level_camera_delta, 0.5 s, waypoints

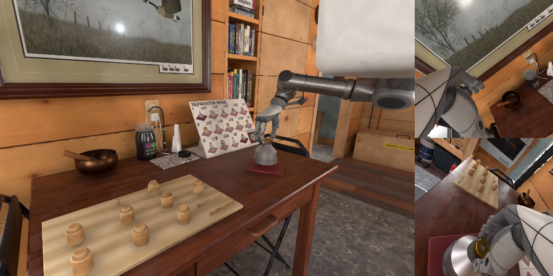R 250 226 834, 0 100 1, -89 0 -46, 38, tips 14 24 134, 26 78 136, 7 77 135, -11 43 71. L -288 -252 566, 0 100 0, 62 0 -79, 104, tips 9 10 133, 25 -112 135, 7 -113 135, -11 -113 131. Camera 351, 0 25 97, 100 0 0

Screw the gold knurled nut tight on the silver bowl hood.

R498498500498412500501t500501500i500500500r500500500 L500500500500500500500
